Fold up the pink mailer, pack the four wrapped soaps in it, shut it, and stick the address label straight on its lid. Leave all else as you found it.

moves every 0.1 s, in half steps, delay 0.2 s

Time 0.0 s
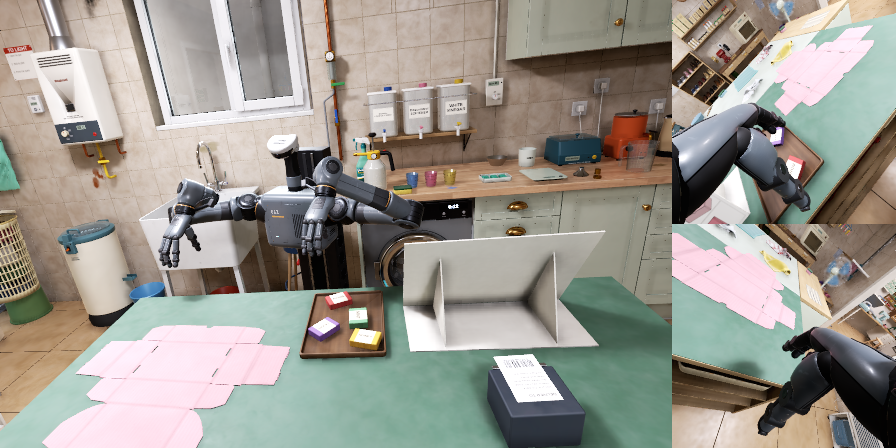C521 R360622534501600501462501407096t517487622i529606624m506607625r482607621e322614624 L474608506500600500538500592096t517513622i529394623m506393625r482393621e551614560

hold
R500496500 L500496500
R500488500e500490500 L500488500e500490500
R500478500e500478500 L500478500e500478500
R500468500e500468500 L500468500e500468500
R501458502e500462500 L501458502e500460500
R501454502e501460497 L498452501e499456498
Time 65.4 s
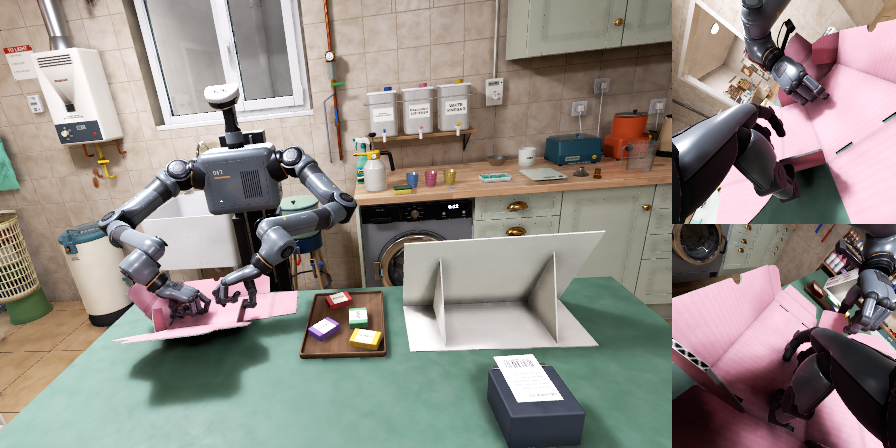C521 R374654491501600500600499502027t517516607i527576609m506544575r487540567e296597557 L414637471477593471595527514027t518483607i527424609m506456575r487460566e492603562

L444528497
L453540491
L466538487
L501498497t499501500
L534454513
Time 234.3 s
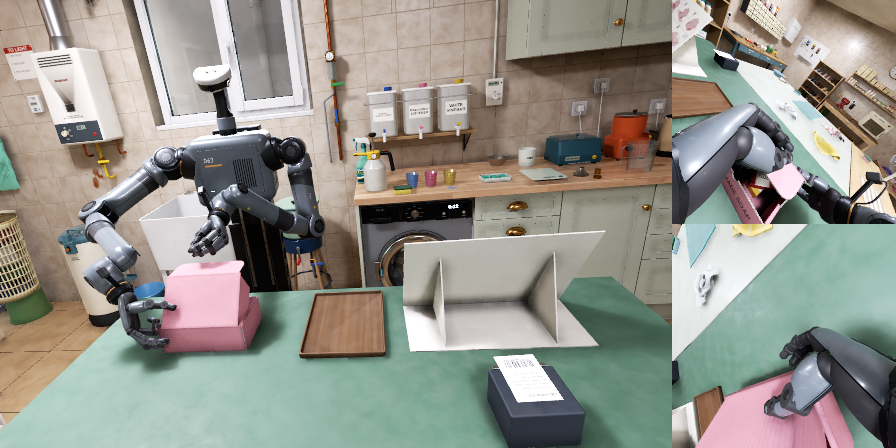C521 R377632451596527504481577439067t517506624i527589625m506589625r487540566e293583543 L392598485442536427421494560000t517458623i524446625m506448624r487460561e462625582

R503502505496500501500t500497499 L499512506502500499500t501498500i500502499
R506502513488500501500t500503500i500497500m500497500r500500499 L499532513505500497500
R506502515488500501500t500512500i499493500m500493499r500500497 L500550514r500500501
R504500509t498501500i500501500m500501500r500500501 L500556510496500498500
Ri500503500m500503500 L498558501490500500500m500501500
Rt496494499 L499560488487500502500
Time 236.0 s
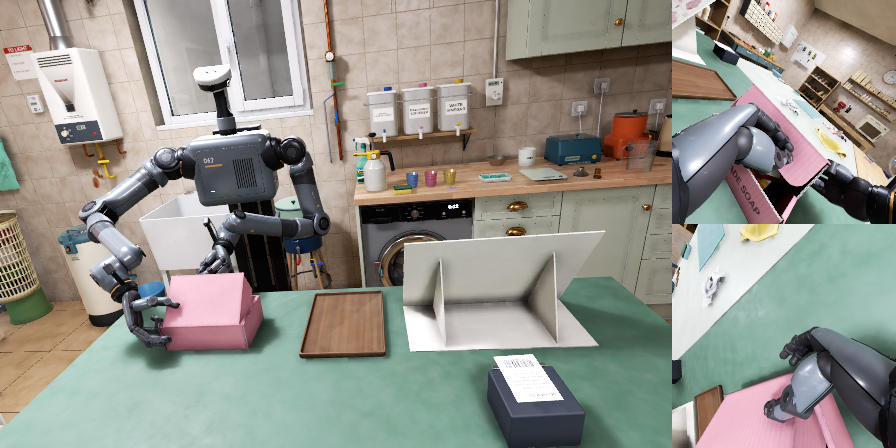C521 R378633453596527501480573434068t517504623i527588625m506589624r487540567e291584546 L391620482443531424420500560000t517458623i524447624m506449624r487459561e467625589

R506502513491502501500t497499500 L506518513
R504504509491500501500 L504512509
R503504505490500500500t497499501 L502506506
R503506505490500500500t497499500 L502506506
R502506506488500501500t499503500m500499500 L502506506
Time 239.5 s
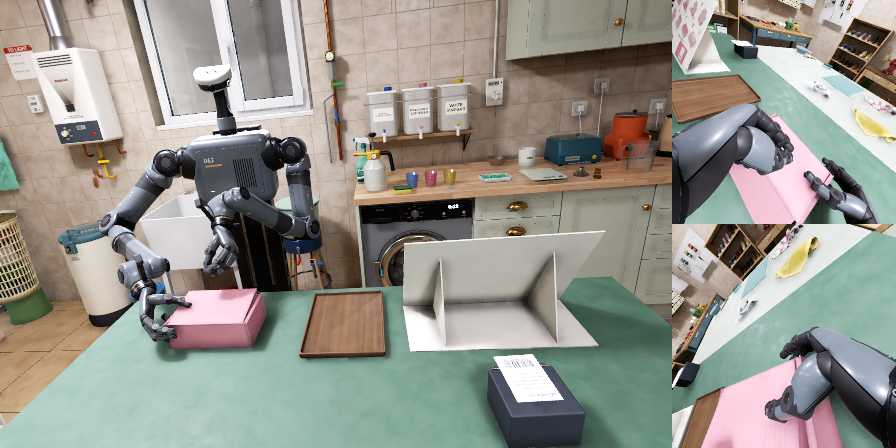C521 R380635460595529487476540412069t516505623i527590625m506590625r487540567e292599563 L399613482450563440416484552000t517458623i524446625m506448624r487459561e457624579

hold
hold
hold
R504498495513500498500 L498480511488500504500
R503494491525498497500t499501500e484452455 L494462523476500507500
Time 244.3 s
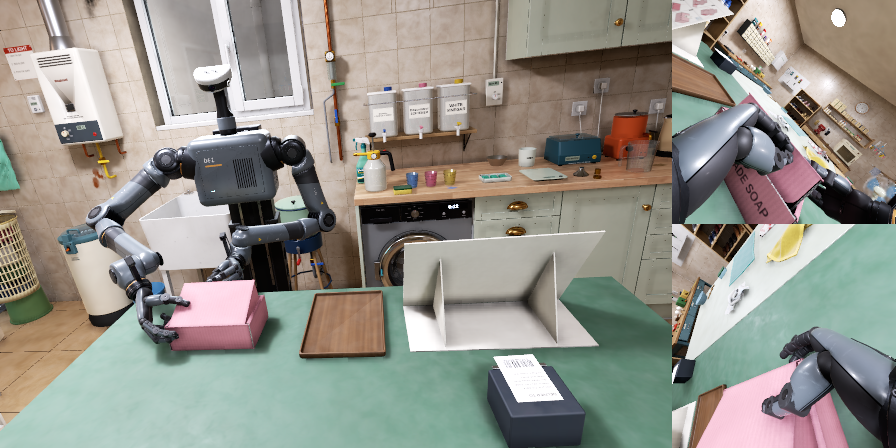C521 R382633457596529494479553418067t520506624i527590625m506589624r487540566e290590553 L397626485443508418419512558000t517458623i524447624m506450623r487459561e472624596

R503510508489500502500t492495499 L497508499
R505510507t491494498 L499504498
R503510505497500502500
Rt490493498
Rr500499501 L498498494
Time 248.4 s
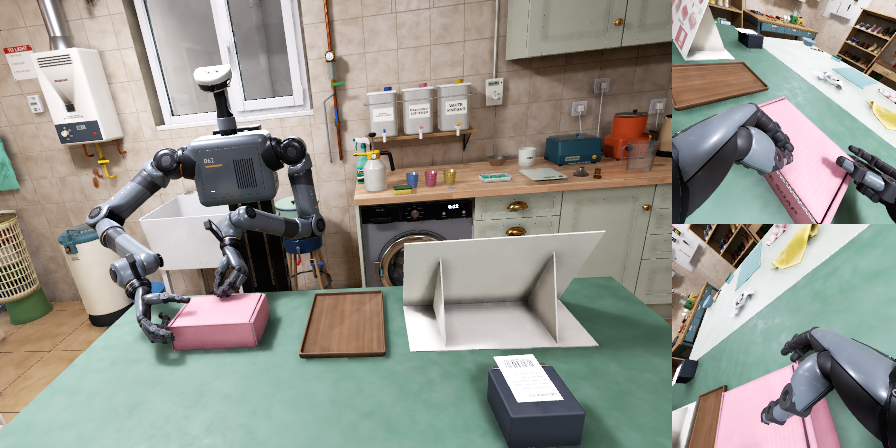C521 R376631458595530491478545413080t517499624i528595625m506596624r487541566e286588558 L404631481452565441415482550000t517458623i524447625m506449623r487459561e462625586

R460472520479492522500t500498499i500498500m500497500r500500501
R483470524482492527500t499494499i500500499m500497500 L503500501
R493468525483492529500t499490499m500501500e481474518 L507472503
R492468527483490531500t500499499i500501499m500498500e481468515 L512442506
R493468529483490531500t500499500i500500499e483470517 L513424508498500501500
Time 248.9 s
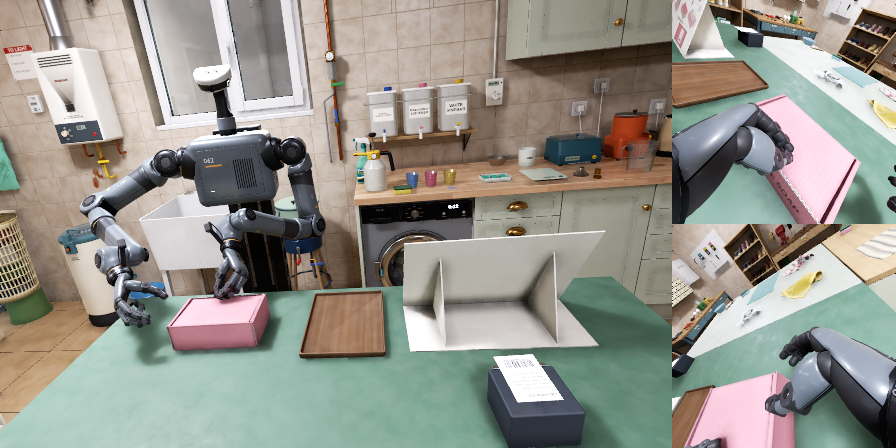C521 R365624464588547490477522405063t517508624i527587625m506587624r487541566e279581566 L404630482452565441415483550000t517458623i524447625m506448624r487459561e462625586

R492470530483490529500t500507500i500496500m500495500r500500499e484468516 L511424509491500501500
R493470529483490529500t500502500i500497500m500498500r500500501 L508432512481500504500t500499500i500500499m500498500r500500501
R492470527483490531500t500503500i500497501m500498500 L505436514473498504500t500502501i500498500m500497501r500501504
R493468529483490531500t501513499i499492500m500493499r500500499 L503438515470498506500t500508501i501494500m500492501r500501505
R494470526485492527500t500503500i500495500m500497500r500499500 L501442512470498506500
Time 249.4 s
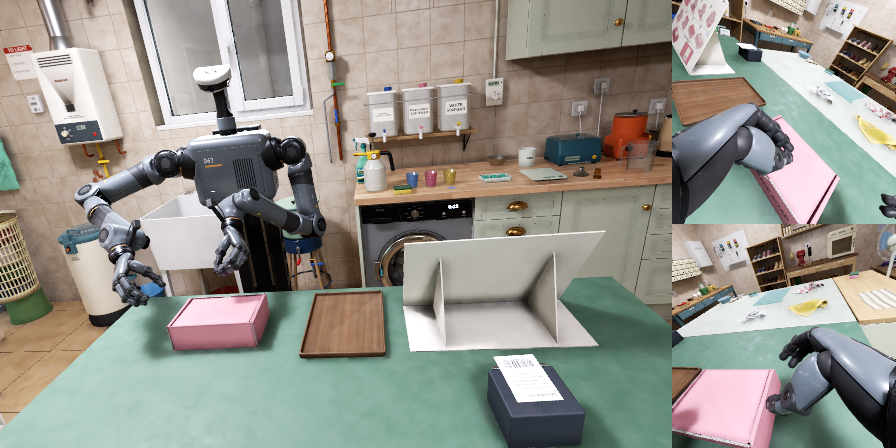C521 R362616472571569488483500401057t517511624i527585624m506583625r487541567e274572570 L406610484451556434415487552000t517459623i524446624m506447624r487459562e464625586

R497482517491494516500t500511499i500494500m500494499r500500499 L502464506481500504500m500495500
Rt499496500i500501500m500501500r500500501 L501488502i500498500
R500502500500500500500t500496500i500501500
Rm500502501
R500500500
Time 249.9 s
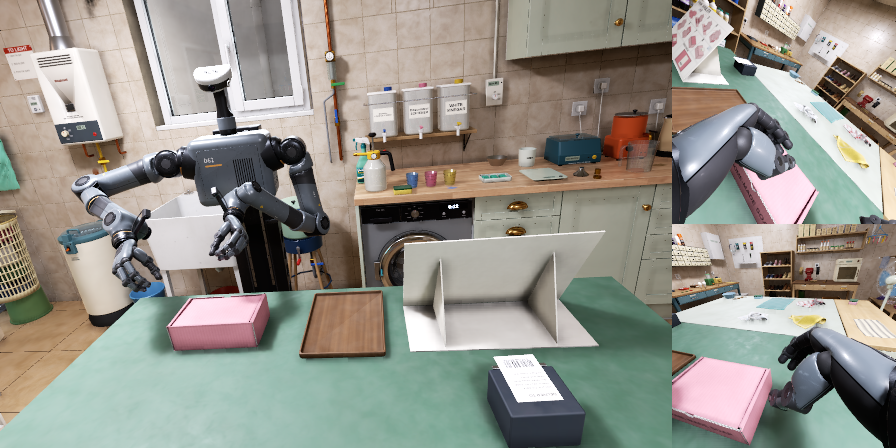C521 R361613475562577486488492401047t517516623i527580625m506579624r487540566e273567572 L407602486449545426416492553009t517466624i525440624m506440625r487460566e466625588

Rt500499500
hold
R494484492497500507500t500503500i500499500m500499500 L500500500
R480458478491500518500t500508499i500496500m500496499r500500498
R470442470487500526500t500502500i500499500m500499500r500499500
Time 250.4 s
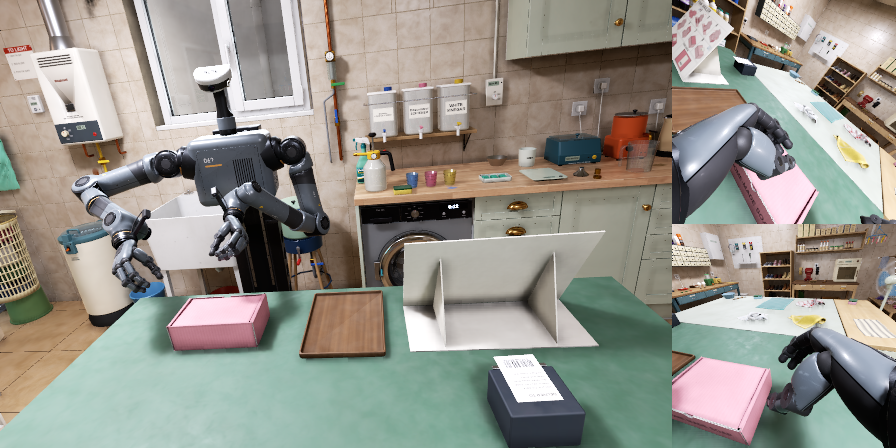C521 R361612475562577486488491401050t517514624i527580625m506580625r487541567e273567572 L407602486449545426416492553009t517466624i525440624m506440625r487460566e466625588

R468436468486500529500t500510499i500494500m500494499r500500499
R470436467487500531500t500500501i500498500m500498500r500500501
R470436467486502529500t500505500i500497500m500497500
R468436468484502530500t501512498i499493499m500494499r500500498
R468438468484500530500t500501500i500499500m500499500r500500501
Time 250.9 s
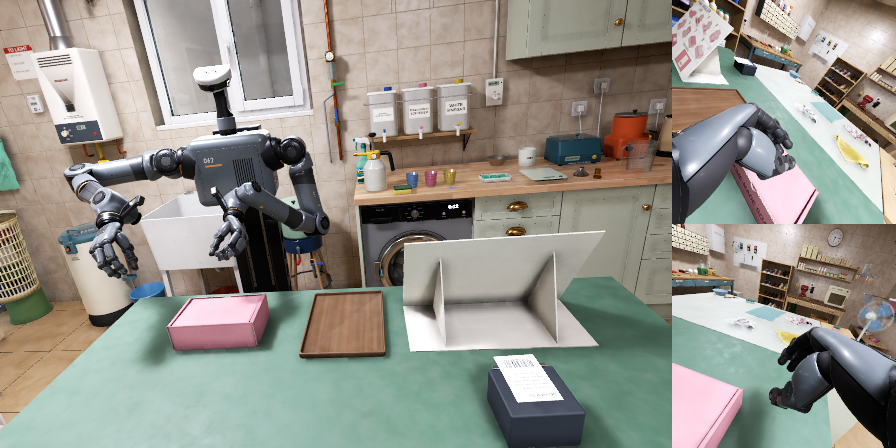C521 R352597467541588476492477403038t517521623i526575625m506575624r487540566e272555568 L406602486449545426416492553009t517466624i525440624m506440625r487460566e466625588

R468438468486500529500t500508498i500495499m500496499r500500499
R470438467486502529500t499494501i500500501m500500501r500500501
R470438467487502531500t500497501i500501501m500501501
R470438467487500531500t500503500i500498500m500498500e507482483
R476452475489500522500t500499501i500499500m500498501r500500501
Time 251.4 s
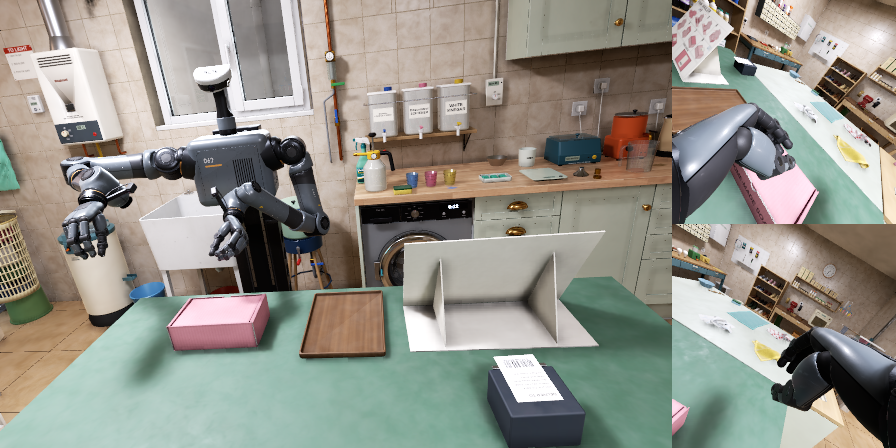C521 R343580458515592464500463407028t517526623i526571625m506571624r487540566e273548565 L406602486449545426416492553009t517466624i525440624m506440625r487460566e466625588

R488478489492500510500t500499500m500498500
hold
R501500502500500500500
hold
hold
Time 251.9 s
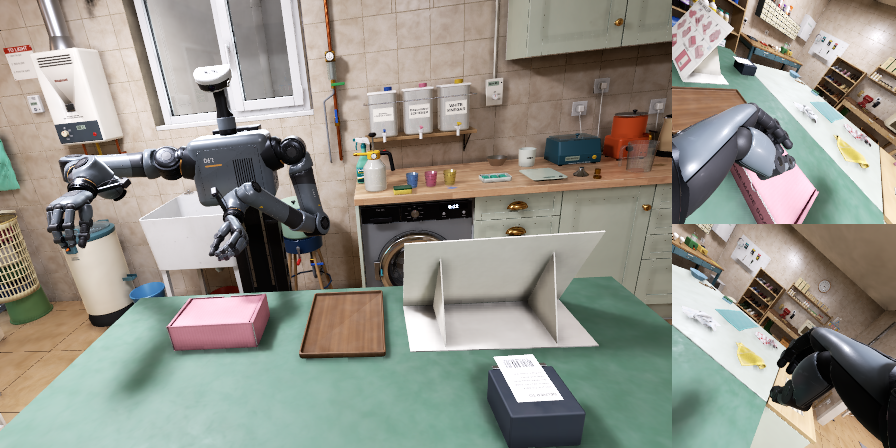C521 R338572453502591458505458409030t517524623i526571625m506570625r487540567e274545563 L406602486449545426416492553009t517466624i525440624m506440625r487460566e466625588

L502498499
L499492496496500501500
L499482488487500499500e511498488
L499472481479502498500e521494481
L499458474470504499500e527492479
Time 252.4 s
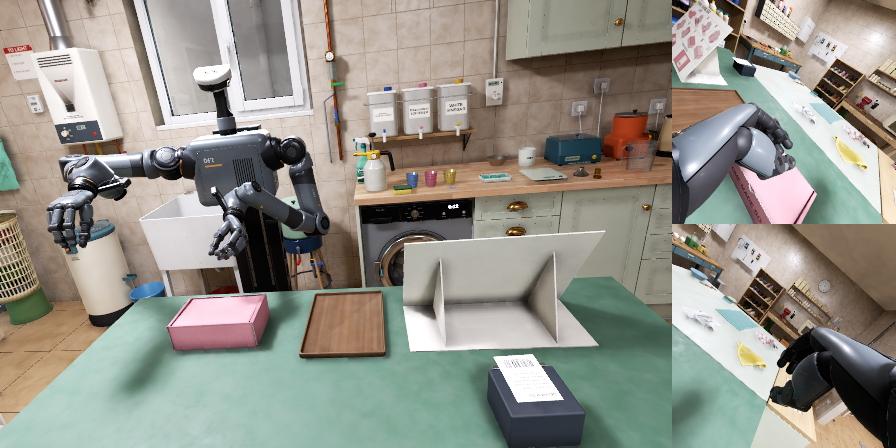C521 R338572453502591458505458409030t517524623i526571625m506570624r487540567e274546563 L406600484449542425416494554009t517466624i525440624m506440625r487460566e467624587

L496444469463508499500e532488473
L491432470454512497500e538484467
L485420474449516496500e544478462
L478414482445522494500e549472459
L467412491443530491500e553466456
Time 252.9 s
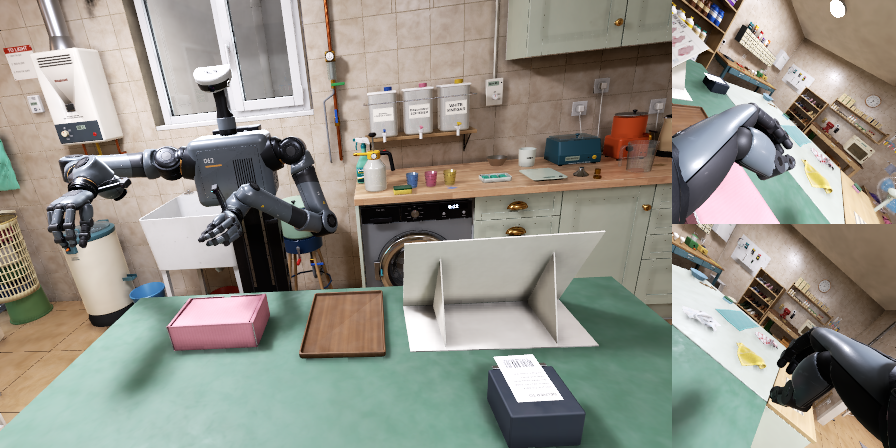C521 R338572453502591458505458409030t517524623i526571625m506570624r487540567e274546563 L405585477444517419420514558009t517466624i525440624m506440625r487460566e474622581

L458414502440540488500e555460452
L451420514443546481500e558452450
L447436525447552473500e558442450
L446456535453556464500e557436453
L451480539460560457500e555428457
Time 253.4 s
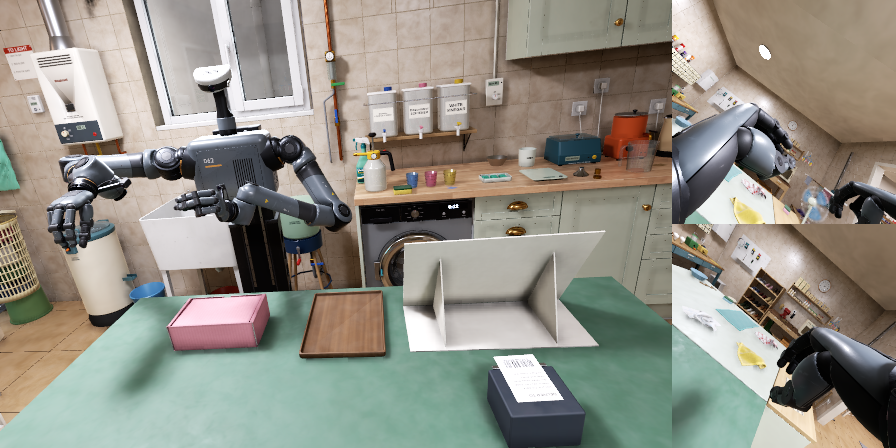C521 R338572453502591458505458409030t517524623i526571625m506570624r487540567e274546563 L393561478419487443446555564009t517466624i525440624m506440625r487460566e488612567

R500500500 L462504536471558447500e553422461
L479528529481552438500
L501546516491542431500e547414473
L526554502497532425500e544410479
L551558486504520422500e539410485
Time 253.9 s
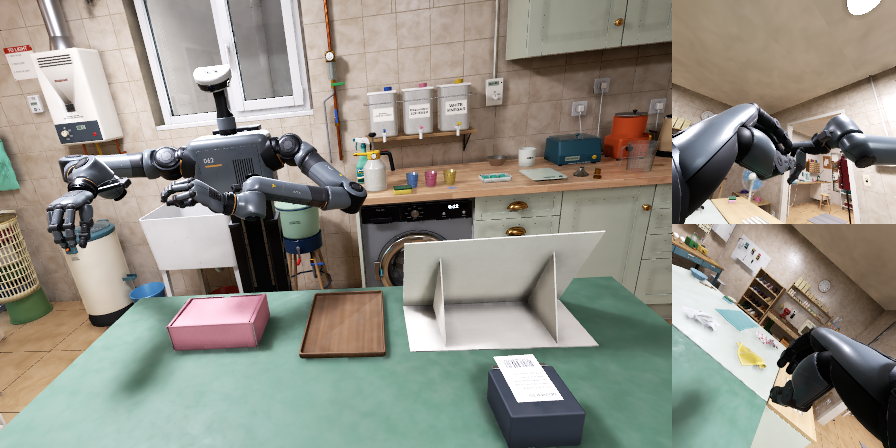C521 R338572453502591458505458409030t517524623i526571625m506570624r487540567e274546563 L383563489404528495521581554009t517466624i525440624m506440625r487460566e505587554

L577552474510508420500e534410493
L597544465513494423500e530412501
L612528459513482428500e527416508
L621512457512474433500e522424511
L625496460511468439500e515434511
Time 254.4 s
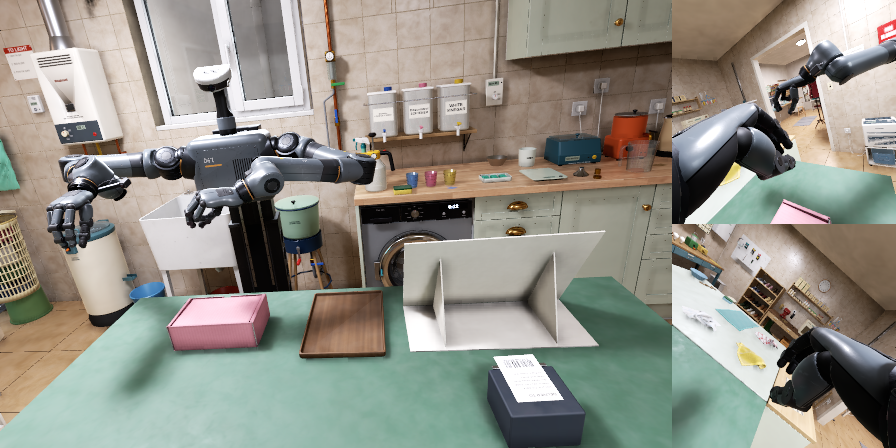C521 R338572453502591458505458409030t517524623i526571625m506570624r487540567e274545563 L403577483440580504567547558009t517466624i525440624m506440625r487460566e512568553

L624484465510464447500e514442517
L614474472506464457500e513452518
L603470480504466463500
L589470487502468472500
L569474494502474479500
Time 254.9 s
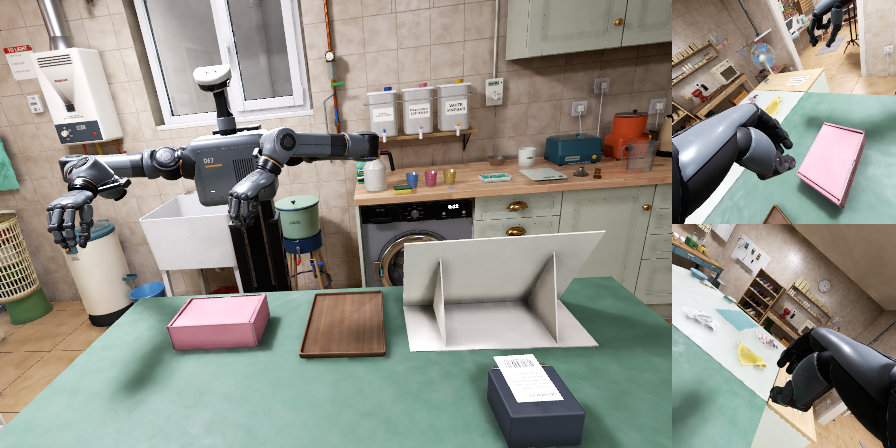C521 R338572453502591458505458409030t517524623i526571625m506570624r487540567e274546563 L437574473484599500558509581009t517466624i525440624m506440625r487460566e517551557

L548478496501482484500
L528486498500488490500
L512496499
hold
hold
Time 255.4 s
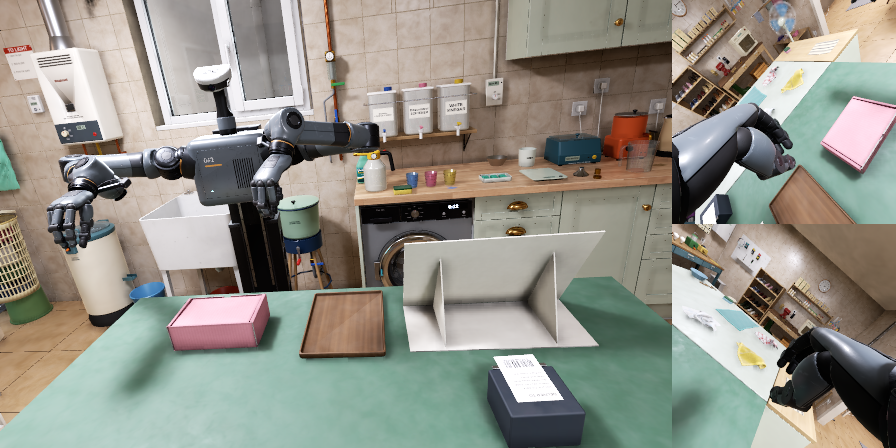C521 R338572453502591458505458409030t517524623i526571625m506570624r487540567e274545563 L452568471500600500542500591009t517466624i525440624m506440625r487460566e519544560

hold
hold
L498500501
L496498501
hold
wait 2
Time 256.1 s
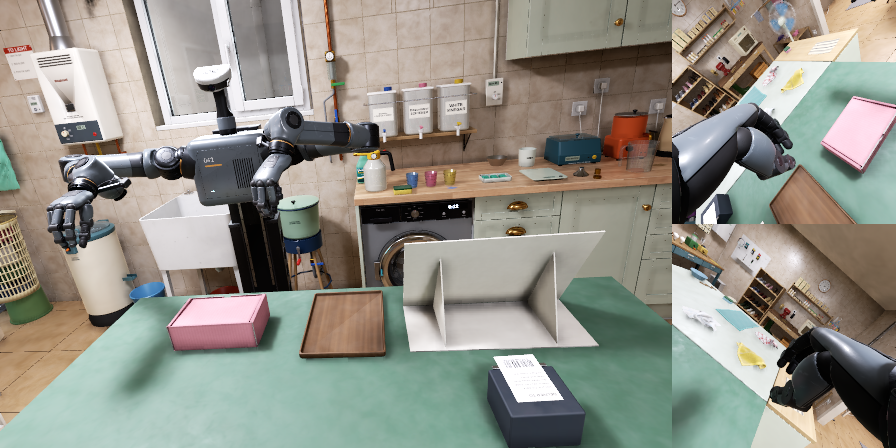C521 R338572453502591458505458409030t517524623i526571625m506570624r487540567e274545563 L452568471500600500542500591009t517466624i525440624m506440625r487460566e518544560

L501500502 B500500501
B500500505
B500500513
B500500522
L503500501 B500500530
R504498499 B500500536
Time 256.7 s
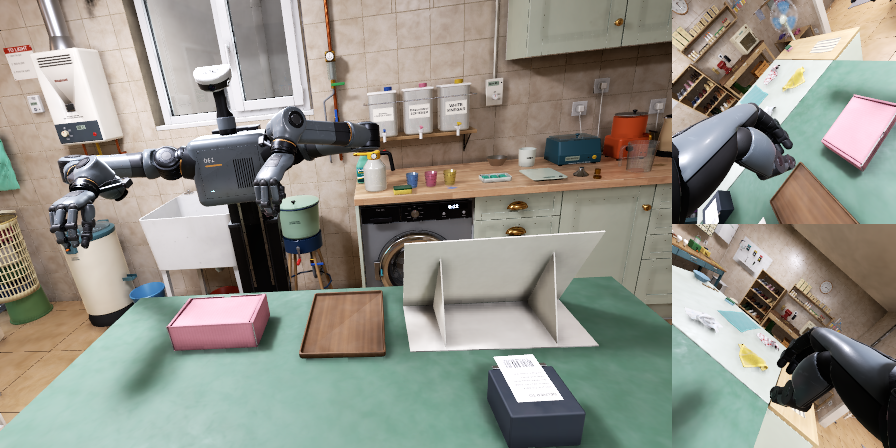C521 R343572451504591458508458410030t517524623i526571625m506570624r487540567e276545559 L456568473500600500539500592009t517466624i525440624m506440625r487460566e520544564

B500500542
R503500501 L503500501 B500500548
B500500554
L501500502 B500500560
B500500565
